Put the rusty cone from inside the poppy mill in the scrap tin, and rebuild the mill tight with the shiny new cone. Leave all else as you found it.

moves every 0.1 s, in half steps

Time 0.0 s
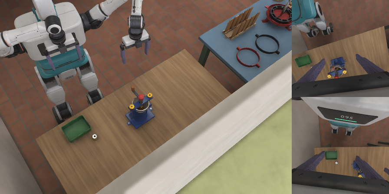C560 R411781454500600500588500547128e340728434 L497799480500600500588500547128e495741554

hold
B500500502
B501500509
B501500518
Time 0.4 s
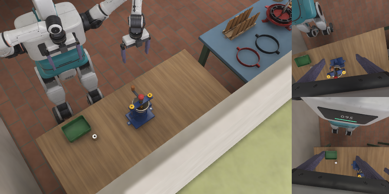C560 R413781455500600500587500549128e341728434 L498799482500600500587500549128e495741555

B501500527
L501500503 B502500536
B503500544
R502500501 B503500551
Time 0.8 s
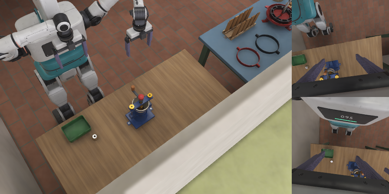C560 R421781459500600500581500559128e351728430 L502799496500600500581500559128e491742567

B503500558
B504500564
L500500503 B504500569
B504501573
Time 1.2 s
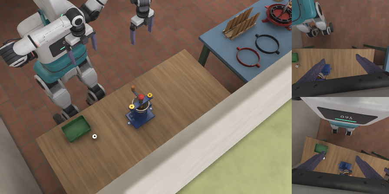C560 R434781468500600500567500574128e371728426 L506799521500600500567500574128e481742588

B504501576
R501500502 B505500578
B505500580
B504500580
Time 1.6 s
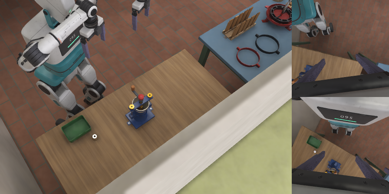C560 R446781482500600500547500588128e395728426 L503799551500600500547500588128e463742610

B504501579
B505501577
B505500574
B504500570
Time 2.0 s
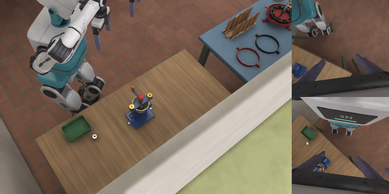C560 R455781498500600500525500597128e419728432 L494799579500600500526500597128e441742626

B503500565
B503500560
B503500553
L502500498 B503500546
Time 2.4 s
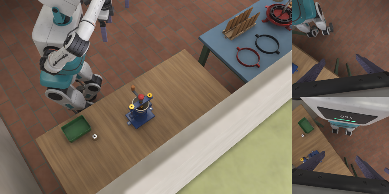C560 R458781511500600500508500600128e435728440 L483799597500600500508500600128e421742635

R500500498 B502500538
B502500530
B501500522
B501500513
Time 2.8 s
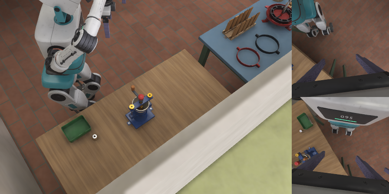C560 R459781518500600500499500600128e444728445 L477799606500600500499500600128e410742638

R500500498 L502500498 B502500504
B512500499
B527500498
B542500498
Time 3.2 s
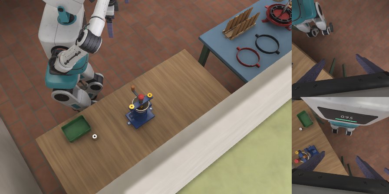C560 R467781517501600500499500600128e449728445 L484799605501600500500500600128e415741638

B549500498
B548500498
B539500499
B525500499
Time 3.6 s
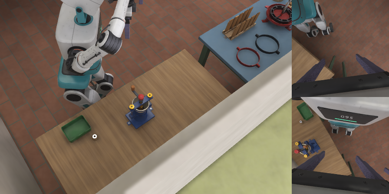C560 R487782517500600500500500600128e469728445 L505799605500600500500500600128e437741638

B509500498
B500500493
B500500482
B504500470
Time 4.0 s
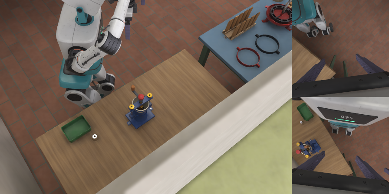C560 R487781514500600500504500600128e470728444 L509799601500600500504500600128e442741637

L506502498 B507500460
B509500451
B510499442
R500500498 L500500498 B511499435
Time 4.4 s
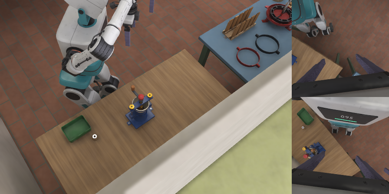C560 R490781502500600500520500598128e462728435 L525799584500600500520500598128e463741631

B512499430
B513500426
B513499424
B512499423
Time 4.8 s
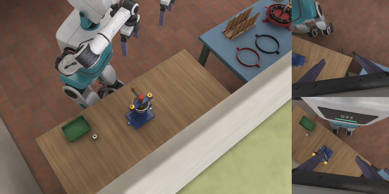C560 R490781483500600500542500591128e448728425 L543799555500600500542500591128e493741616

L499498498 B512499425
B512499428
B511499433
B510500439
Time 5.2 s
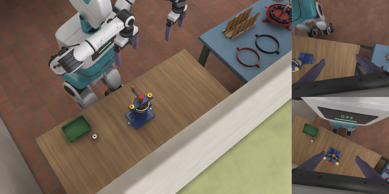C560 R487781468500600500558500581128e431728419 L553799528500600500559500581128e518741594

B509500447
B507500456
L501500502 B505500465
L500500503 B504500476
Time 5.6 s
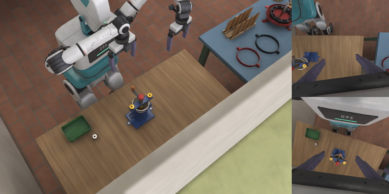C560 R482781457500600500570500571128e421728417 L556799507500600500570500571128e531741578

B502500488
R501500501 L500500503
L500500503
hold
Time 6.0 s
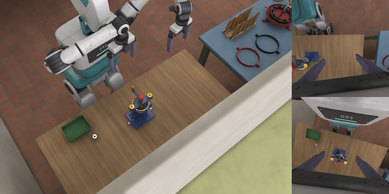C560 R481781456500600500571500571128e419728417 L556799506500600500571500570128e533741576

R500500500
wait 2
E500501
E500509
E501519
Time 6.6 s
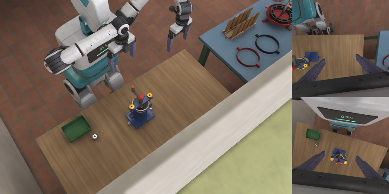C560 R481781456500600500571500571128e419728417 L556799505500600500571500570128e533741576

E501522
hold
hold
hold
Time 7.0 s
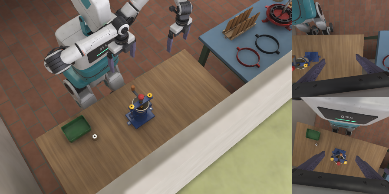C560 R481781456500600500571500571128e419728417 L556799505500600500571500570128e533741576

hold
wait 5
L503500500499502499500
L504500499496504499500
L504498499494506497500e493500510
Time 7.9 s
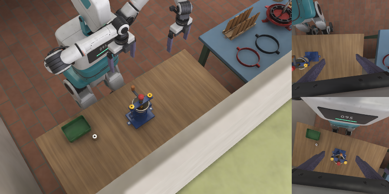C560 R481781456500600500571500571128e419728417 L557799505501600498572501569128e533742577

L507498499493508496500e490496513
L508498497492508497500e490500516
L510498499490510496500e491504517
L511498497489512494500e489504520
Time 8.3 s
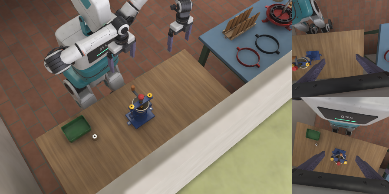C560 R481781456500600500571500571128e419728417 L559799505503600492577503564128e531742580

L513498496487514493500e489504523
L514496494486514491500e487506524
L516496496484516490500e486508525
L517494494483518489500e486510528
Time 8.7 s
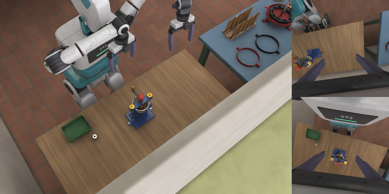C560 R481781456500600500571500571128e419728417 L562798504508598481584504555128e528743586

L517492492482520487500e484512530
L516492490482522484500e484514530
L517492489482524484500e484518530
L517488489480526483500e483520531
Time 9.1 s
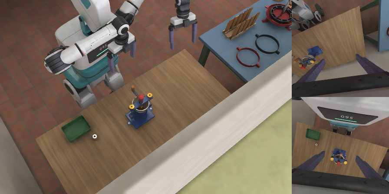C560 R481781456500600500571500571128e419728417 L565796502514593465592501539128e525747592

L517486486479526479500e484524533
L516484482479526476500e486526534
L514482480477528475500e486528531
L511480477476528473500e486532531
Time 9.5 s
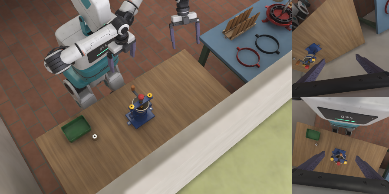C560 R481781456500600500571500571128e419728417 L569793498520582446598489519128e522753599

L509476475475528469500e487534530
L506472472476530465500e490536527
L504468470476530462500e494540523
L501464467475528460500e496542521
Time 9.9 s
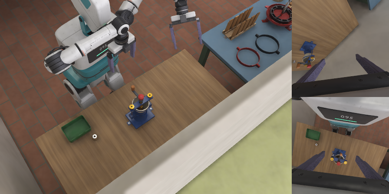C560 R481781456500600500571500571128e419728417 L570787492524564427594466501128e520761605

L499460465473528456500e499546518
L497454458473528450500
L499444448470526439500
L500434438468522428500e524548496
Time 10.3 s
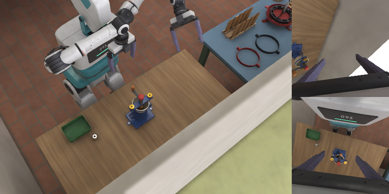C560 R481781456500600500571500571128e419728417 L570776482527536411573431494128e521771608

L494430435466516426500e534546486
L486434441468512433500e534536483
L476438450470512442500e531526480
L466444460473512448500e531520480
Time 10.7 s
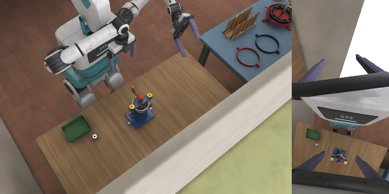C560 R481781456500600500571500571128e419728417 L567761469526499403529405509128e528780604

L459448470476512450500
L453452479479512450500
L452460486480512449500
L451468490485512450500e517512486
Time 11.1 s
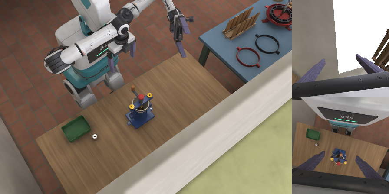C560 R481781456500600500571500571128e419728417 L557751464512475404492403524128e533783601

L451476496489512452500e514512486
L453486499492512449500e511510492
L456498499494510449500e508508492
L459510499499508451500e508506494
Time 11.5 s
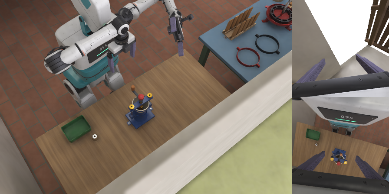C560 R481781456500600500571500571128e419728417 L546748463492468406459415533128e535785598

L465522499501506451500e507504496
L469532497506506449500e506502494
L473542496510506451500e506502494
L479552496513506453500e506504494
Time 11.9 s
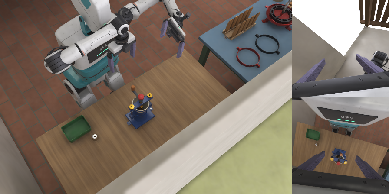C560 R481781456500600500571500571128e419728417 L539754462477478405432435532128e536786597

L483562494516506453500
L489570494517506452500
L496576496518508451500
L500580494521510448500e514502483
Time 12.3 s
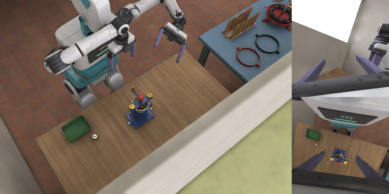C560 R481781456500600500571500571128e419728417 L537769461467500405413460530128e538787595

Re500496497 L504586493521512442500e518496479
Re501502499 L504594493521518434500e524492468
Re500506500 L504606493526532418500e534486452
L504606493527544411500e541476436
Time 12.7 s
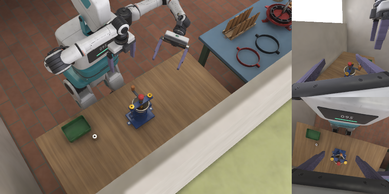C560 R481781457500600500571500571128e419728417 L537789460461532413409500541128e544786588

L504586499523550418500e537468435
L504568507521552428500e530464439
L507552513520552435500e524460439
L513540516520550443500e517458446
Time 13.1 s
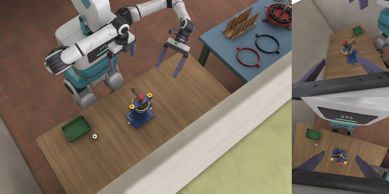C560 R481781456500600500571500571128e419728417 L538805461461567437443536574128e550778574

L517530520520548449500e511456449
L523522523520546455500e507456451
L527514524520542460500e503458458
L530508527520538463500e499458462
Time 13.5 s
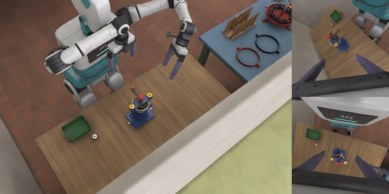C560 R481781456500600500571500571128e419728417 L543810466470588462486536592128e552769564

L531502528520536466500e496460465
L530496527521532470500e494462466
L528490525520528475500e493464470
L527488524518524479500e492466475
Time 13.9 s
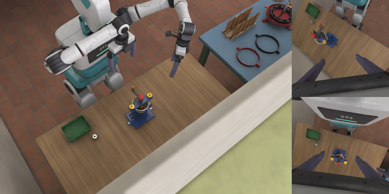C560 R481781456500600500571500571128e419728417 L550809472485597482518521596128e551760557

L525486523517522480500e490470479
L523486520514518483500e492474483
L520486517513514487500e492478486
L516488516511512489500
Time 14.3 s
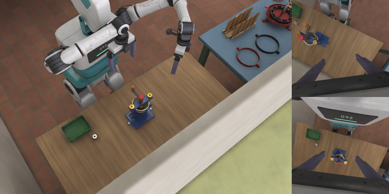C560 R481781456500600500571500571128e419728417 L555806476495600495533506594128e549754553

L511490511508508492500
L507492507506504494500
L504496504503502497500
L501498501501502499500
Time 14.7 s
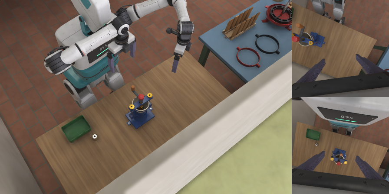C560 R481781456500600500571500571128e419728417 L557805478500600500537500593128e548753552

hold
hold
R494492489500510500500
R489486475500524500491
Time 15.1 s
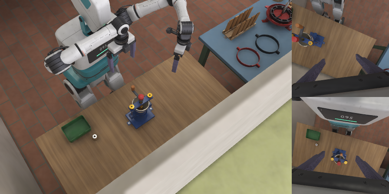C560 R481781456500600500573500568128e418728416 L557804478500600500538500593128e548753551

R480496455500544500500
R473512439500562500483e448496482
R472520438500570500500e445496484
R475522443500572500491e451498487
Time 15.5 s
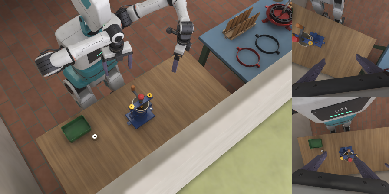C560 R476782444500600500595500532111e408727413 L557804478500600500538500593128e548753551

R476524448500574500500e456498490
R477524452500574500493e460498494 L499498499500500500497
R479522453500574500500e463498497 L492490492500502500500
R480522455499574501492e466498500 L479482482500504500487
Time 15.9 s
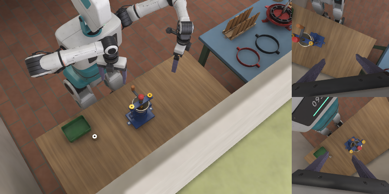C560 R471787433500600500597500475097e399727411 L556804477500600500538500592128e548752551

R482522456499572501500e470498501 L456488462500508500500
R480522458500572500493e473510487 L438500443500514500472
R480522458500574500500e476520476 L425510433500518500500
R482522456500574500493e477522475 L421518429500520500484
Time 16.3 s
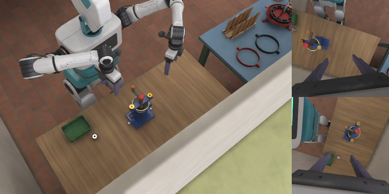C560 R466792423500600501568500427082e393729408 L544803466500600500547500588100e546748540

R480522458500574500500e477520480 L422522431500524500500
R480522458499574501493e477522480 L422524431499524501484
R480522458499574501500e480528475 L422526431499524501500
R482524456500574500492e479524479 L422526431499524501487
